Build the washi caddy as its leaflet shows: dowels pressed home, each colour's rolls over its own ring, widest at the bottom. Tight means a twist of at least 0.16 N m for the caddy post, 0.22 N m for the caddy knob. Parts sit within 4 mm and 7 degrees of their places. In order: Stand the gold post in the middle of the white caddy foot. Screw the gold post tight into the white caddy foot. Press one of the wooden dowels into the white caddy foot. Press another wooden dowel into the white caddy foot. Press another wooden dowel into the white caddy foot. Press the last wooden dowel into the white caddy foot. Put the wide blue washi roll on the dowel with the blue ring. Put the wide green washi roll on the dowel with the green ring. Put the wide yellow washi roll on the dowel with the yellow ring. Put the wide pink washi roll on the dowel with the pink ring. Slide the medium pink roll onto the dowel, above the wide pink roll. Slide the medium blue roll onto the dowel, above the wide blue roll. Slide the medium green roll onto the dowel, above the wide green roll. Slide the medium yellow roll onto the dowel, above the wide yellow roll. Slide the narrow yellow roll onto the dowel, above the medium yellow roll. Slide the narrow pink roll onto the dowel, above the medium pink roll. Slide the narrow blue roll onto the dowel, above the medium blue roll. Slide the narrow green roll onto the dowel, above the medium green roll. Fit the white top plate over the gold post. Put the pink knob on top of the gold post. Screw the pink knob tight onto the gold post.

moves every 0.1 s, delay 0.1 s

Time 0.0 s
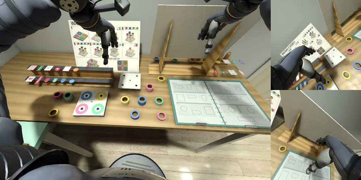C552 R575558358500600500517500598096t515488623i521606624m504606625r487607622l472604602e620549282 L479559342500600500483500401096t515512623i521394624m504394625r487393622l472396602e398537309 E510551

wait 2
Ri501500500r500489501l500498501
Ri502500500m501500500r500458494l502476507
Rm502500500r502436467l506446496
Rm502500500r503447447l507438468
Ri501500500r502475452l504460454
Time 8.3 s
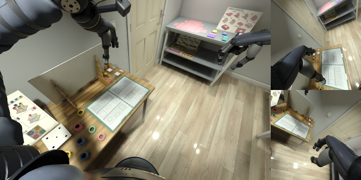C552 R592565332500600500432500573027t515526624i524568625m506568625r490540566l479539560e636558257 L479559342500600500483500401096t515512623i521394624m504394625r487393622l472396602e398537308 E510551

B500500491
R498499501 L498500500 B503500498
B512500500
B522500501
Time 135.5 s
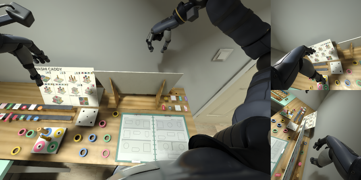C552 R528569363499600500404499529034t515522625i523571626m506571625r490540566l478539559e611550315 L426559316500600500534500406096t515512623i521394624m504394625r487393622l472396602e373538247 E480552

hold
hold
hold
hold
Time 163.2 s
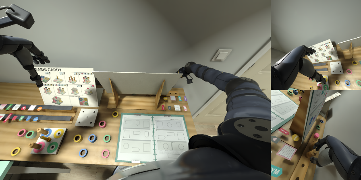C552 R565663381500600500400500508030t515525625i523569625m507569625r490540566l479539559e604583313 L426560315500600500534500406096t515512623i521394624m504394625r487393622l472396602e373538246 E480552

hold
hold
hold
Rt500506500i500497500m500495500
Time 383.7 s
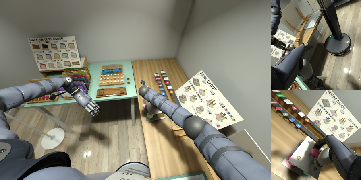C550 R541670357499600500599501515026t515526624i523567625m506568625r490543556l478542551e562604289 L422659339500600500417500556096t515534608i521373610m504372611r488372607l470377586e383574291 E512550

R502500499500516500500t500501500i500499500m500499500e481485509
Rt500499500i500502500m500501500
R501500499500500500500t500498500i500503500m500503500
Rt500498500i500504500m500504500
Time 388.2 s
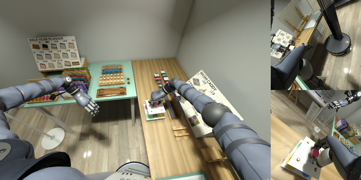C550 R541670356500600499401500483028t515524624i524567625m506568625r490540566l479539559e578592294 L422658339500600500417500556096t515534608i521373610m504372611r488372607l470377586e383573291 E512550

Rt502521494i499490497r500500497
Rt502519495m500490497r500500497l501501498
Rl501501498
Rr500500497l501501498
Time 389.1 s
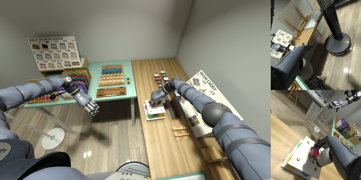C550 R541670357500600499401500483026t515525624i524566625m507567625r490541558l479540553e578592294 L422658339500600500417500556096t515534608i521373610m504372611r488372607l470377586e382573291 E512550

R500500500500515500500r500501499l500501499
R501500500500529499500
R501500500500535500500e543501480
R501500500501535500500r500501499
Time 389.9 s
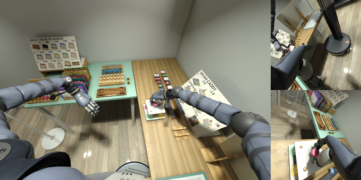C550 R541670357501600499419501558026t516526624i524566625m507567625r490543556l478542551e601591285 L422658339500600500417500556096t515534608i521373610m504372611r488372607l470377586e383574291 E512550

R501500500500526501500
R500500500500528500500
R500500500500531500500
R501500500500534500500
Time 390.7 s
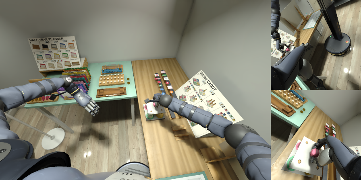C550 R541670357499600500508501600026t516526624i524566625m507567625r490543556l478542551e598602278 L422659339500600500417500556096t515534608i521373610m504372611r488372607l470377586e382574291 E512550

R501500501500551499500
R501500500499551499500e452509512
R501500500499552499500
R501501500499551499500e447495517
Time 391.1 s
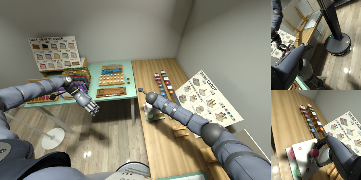C550 R541670357499600500575501566026t515525624i524566625m507567625r490543556l478542551e581608282 L422658339500600500417500556096t515534608i521373610m504372611r488372607l470377586e382574291 E512550

R501501499499548500500t502521494i498492498e453483522
R501501499500544500500e458474524
R501501499500539499500t501518495i499493498m499493497e458470522
R501500499500526499500t500507498i500497499m500497499
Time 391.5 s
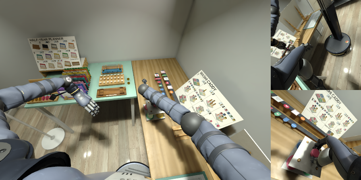C550 R541671357500600500600500495026t515525624i524566625m506567625r490543556l478542551e555599292 L422659339500600500417500556096t515534608i521373610m504372611r488372607l470377586e383574291 E512550

Rt500499500i501500500m500501500
Rt500498500i500502500m500502500
Rt500497500i500503500m500503500
Rt500496500i500504500m500504500
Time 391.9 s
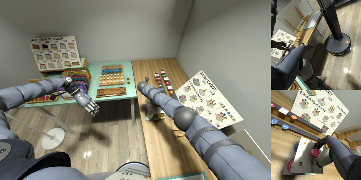C550 R541670357500600500599500486030t515523624i525568625m506569625r490543556l478542551e552597293 L422659339500600500417500556096t515534608i521373610m504372611r488372607l470377586e383574291 E512550

R500500500500500500500
Ri500502500
Rt501500500i499501500m500501500r500500503l500499501
Rt500501500i499501500r500499504l501498505
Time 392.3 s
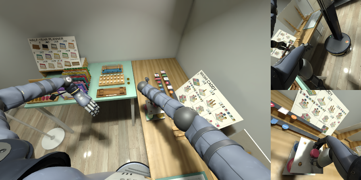C550 R541671357500600500599500486037t515519624i525571625m506572625r490543556l478541551e552597293 L422659339500600500417500556096t515534608i521373610m504372611r488372607l470377586e383574291 E512550

R501500500500499500500i499501500r500498507l500499504e503497502
R501500501500487500500i500501500l500499503
R500499501500472500500r499500503l500500502
R500500499500462501500r500500502
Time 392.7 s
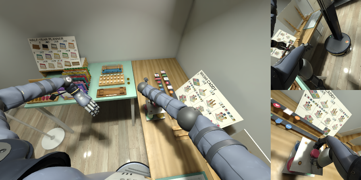C550 R541670357500600500600500500037t515520624i524572625m506573625r490541563l478540556e556597293 L422659339500600500417500556096t515534608i521373610m504372611r488372607l470377586e383574291 E512550

R501500499500455501500r500500502l500500502
R501500500500451500500e552497492
R499500500500450500500r500500502l500500502
R499500500500450501500e548487492
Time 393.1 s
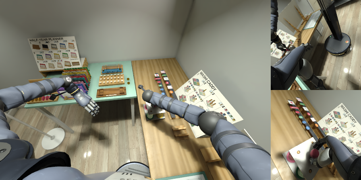C550 R541670357500600500577500564037t515520624i524572625m506573625r490541565l478540558e577599290 L422658339500600500417500556096t515534608i521373610m504372611r488372607l470377586e382574291 E512550

R499500500500450501500l501500501
R500499500500449501500
R500499500500449501500l501499501e533478495
R500499501500452501500
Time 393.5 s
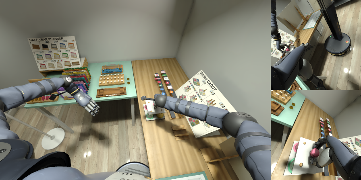C550 R541671357501600499511501599037t515520624i524572625m506573625r490541566l479540559e596593286 L422658339500600500417500556096t515534608i521373610m504372611r488372607l470377586e382573291 E512550

R500498502500459501500
R499499501500466502500e505473510
R499499501500469502500
R501498503500475501500e494474514
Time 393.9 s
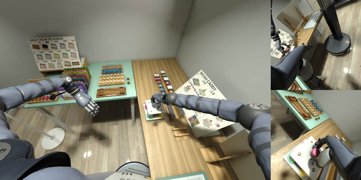C550 R540671356500600499453501588037t515520624i524572625m506573625r490541566l479539560e602582288 L422658339500600500417500556096t515534608i521373610m504372611r488372607l470377586e382574291 E512550

R501497504501482500500e494486509
R500498503501484500500e497499502
R500499502500484500500
R500500500500483501500e502522490
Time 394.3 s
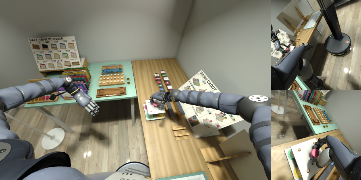C550 R541670357501600500430501571037t515520624i524572625m506573625r490541566l479539560e601576291 L422659339500600500417500556096t515534608i521373610m504372611r488372607l470377586e382574291 E512550

R500500500500482501500e501528488
R501500500500476500500e493531489
R500499500500469500500e483531494
R500500500500466500500t500501500m500499500
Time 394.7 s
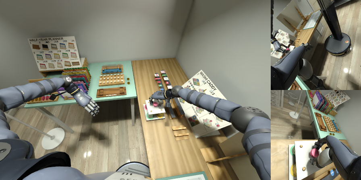C550 R540670357500600499411500545037t515520624i524572625m506573625r490541566l479539560e600587287 L422658339500600500417500556096t515534608i521373610m504372611r488372607l470377586e382574291 E512550

R500501500500465500500t500506499i499498500m500497499r500500499l500500499
R500500500501464500500t500501500i500501500m500499500r500499500l500501500
R499500500501468500500t500506499i500497500m500497499r500500499l500500499
R499499500500481500500t500499500i500500501m500501500r500500501l500500501
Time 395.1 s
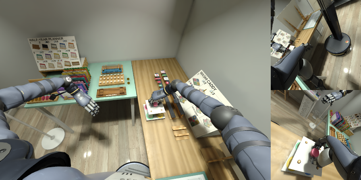C550 R541670357499600500400499494033t515523624i524572625m506571625r490540566l479539559e586592291 L422658339500600500417500556096t515534608i521373610m504372611r488372607l470377586e382573291 E512550

Ri500499500
hold
Rt499499501i500494500m500496501
Rt500499500i500495500r500500499
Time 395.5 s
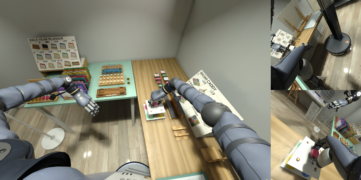C550 R540670357499600499401499483034t515522624i524571625m506571625r490540567l479539560e578591295 L422658339500600500417500556096t515534608i521373610m504372611r488372607l470377586e382573291 E512550

Ri500495500
Ri500499500m500494500
Rm500494500
Rm500497499
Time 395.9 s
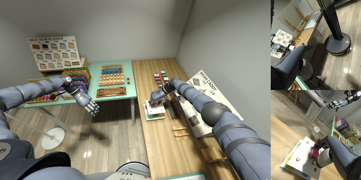C550 R540670357500600499401499483031t515521624i524567626m506566626r490540566l479539560e578591295 L422658339500600500417500556096t515534608i521373610m504372611r488372607l470377586e383573291 E512550

Rt500508499i499495499m500496498r500500499l500500499
Rt501516497i499491498m499493496r500500497l501500497
Rt501521495i499489496m499490495
Ri499489497r500500497
Rt501513497i499491498m500492497r500500497l501500497
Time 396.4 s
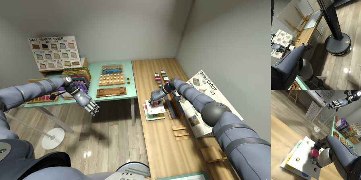C550 R540670357500600499401500483026t515524624i524565625m506565625r490540563l479539557e578591295 L422658339500600500417500556096t515534608i521373610m504372611r488372607l470377586e382573291 E512550

hold
R501500500500503500500r500500497
R501500500500516500500r500500497l500500498
R502500500500529500500
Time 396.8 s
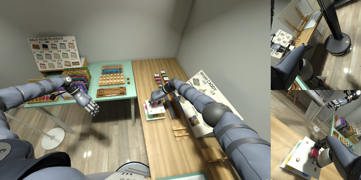C550 R540670357500600499401500488027t515524624i525565626m506565625r491540560l480539555e579591294 L422658339500600500417500556096t515534608i521373610m504372611r488372607l470377586e383573291 E512550

R502500500500534500500t501516496i498490497m500491497r500501497l500500498
R502500500500534500500t502518496i498489497m500490497l500501498
R501500500501534500500t502519495m500489496e530492487
R501501500501534500500i497488496r499501499
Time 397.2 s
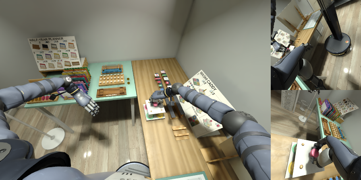C550 R540670357500600500410500543026t515524624i525565626m507565626r491541557l479540552e598592286 L422658339500600500417500556096t515534608i521373610m504372611r488372607l470377586e382573291 E512550

R501501499500530500500t503519495l500501499
R501500499500527500500i498489496m499490496r499501499e510493498
R500501499500525500500t503518496i498490497r500501499l500501499
R500501499500526500500t503519495i498489497r500502499l500501499
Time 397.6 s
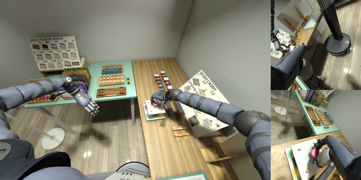C550 R541670357500600500432500573026t515524624i524565625m506565625r490542556l478541551e603588284 L422659339500600500417500556096t515534608i521373610m504372611r488372607l470377586e382574291 E512550

R500500499499530500500
R500501499499533500500
R500501499500536500500
R500500499500543499500
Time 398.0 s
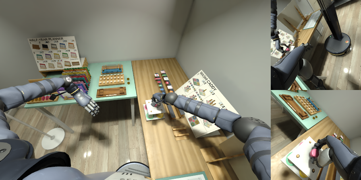C550 R541670357499600499478501598026t515524624i524565626m506565625r490543556l478542550e601597280 L422659339500600500417500556096t515534608i521373610m504372611r488372607l470377586e382574291 E512550

R499501500500549499500e470525500
R499501500500551499500
R499500500500551499500
R499500500499552499500e452511512
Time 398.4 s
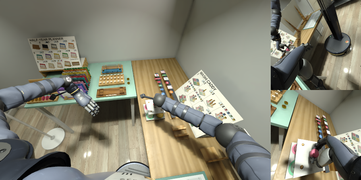C550 R541670357499600500550500587026t514523624i524564626m506564625r490543556l478542550e587606281 L422658339500600500417500556096t515534608i521373610m504372611r488372607l470377586e382574291 E512550

R499500500499552500500
R499500500499551499500
R499501500499549499500t505521495e448485521
R498501500499545500500e455473525
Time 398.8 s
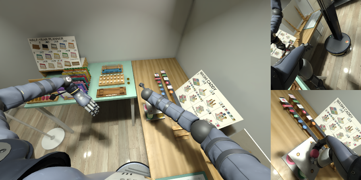C550 R541670357499600500593501537026t513523624i524564626m506564625r490543556l478542550e570608285 L422658339500600500417500556096t515534608i521373610m504372611r488372607l470377586e382573291 E512550

R498501500499540500500e456469523
R499500500499530500500
R499500501499515500500t507520495
hold
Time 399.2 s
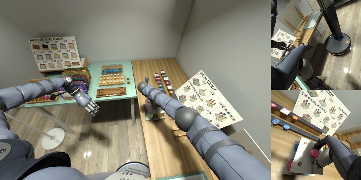C550 R541670357500600500599500486026t513523624i524564626m506565625r490543556l478542550e553597293 L422659339500600500417500556096t515534608i521373610m504372611r488372607l470377586e382574291 E512550

hold
hold
R501501501500500500500
hold
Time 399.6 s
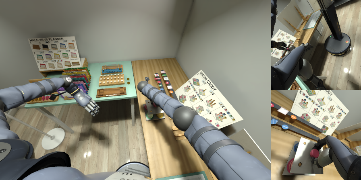C550 R541670357500600500599500485026t514523624i524564626m506565625r490543556l478542550e551596294 L422658339500600500417500556096t515534608i521373610m504372611r488372607l470377586e382574291 E512550

hold
hold
R500500501t504513497i499494498m500494498
R499500501t501502500i500499500m500499500
Rt500499500i500501500m500501500
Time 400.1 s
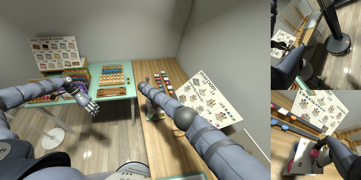C550 R541670357500600501599500485026t514523624i524564626m506565625r490543556l478542550e552597294 L422658339500600500417500556096t515534608i521373610m504372611r488372607l470377586e382574291 E512550

Rt500498500i500502500m500503500
R498501501499499501500t501497500i500504500m500504500
Rt501496500i500507500m500507500r500499501l500499501
Rt501498500m500506499r500499502l501497503
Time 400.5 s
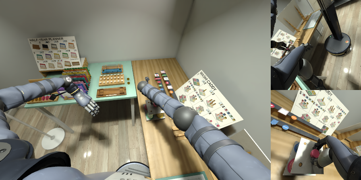C550 R541670357500600500599500486032t513521624i524567626m506568626r490543556l478542550e551596294 L422659339500600500417500556096t515534608i521373610m504372611r488372607l470377586e382574291 E512550

Rt501501500r500498506l500499504
Rm500501500r500499504l500499503
Rr500498507l500500506
Rr500499505
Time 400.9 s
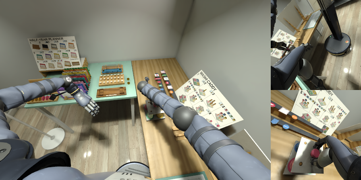C550 R541670357500600500599500486038t514520624i524573626m506574625r490541560l478540554e551596294 L422659339500600500417500556096t515534608i521373610m504372611r488372607l470377586e382574291 E512550

Rr500499505
R500500500500495500500r500500502
R501499500500480500500l501500501e529508497
R501500500500467500500
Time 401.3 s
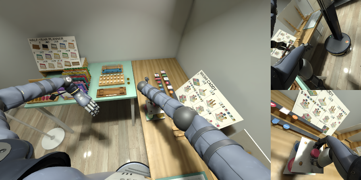C550 R541670357500600500599500489038t514520624i524573626m506573626r490540566l478539559e552597293 L422659339500600500417500556096t515534608i521373610m504372611r488372607l470377586e383574291 E512550

R501501499500460500500
R501500499500454501500e553502492
R500500499500450501500
R500500499500450501500
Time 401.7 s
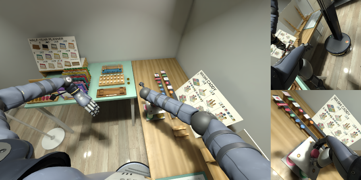C550 R541671357500600500589500546038t514520624i524573626m506573626r490540566l479539559e573600290 L422659339500600500417500556096t515534608i521373610m504372611r488372607l470377586e382574291 E512550

R500500500500450501500e547487491
R500499500500449501500
R500499500500449501500e537480493
R500499500500450501500
